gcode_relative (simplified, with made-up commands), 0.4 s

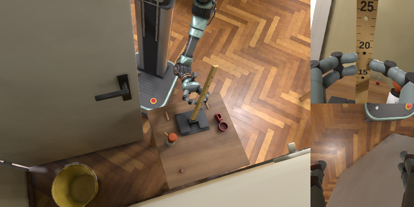R 328 -237 49, 0 0 -100, 0 100 0, 126, tips 0 -75 146, 12 74 147, -12 74 147. L 315 411 160, 74 60 31, 57 -80 20, 18, tips 0 20 130, 12 -15 131, -12 -15 131. Base. Camera 769 366 1141, -35 -13 -93, -40 92 2

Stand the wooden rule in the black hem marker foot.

T2 G91 G1 X-1.5 Y-0.1 Z-4.9 A1.1 B-0.1 C-0.5 S3.8
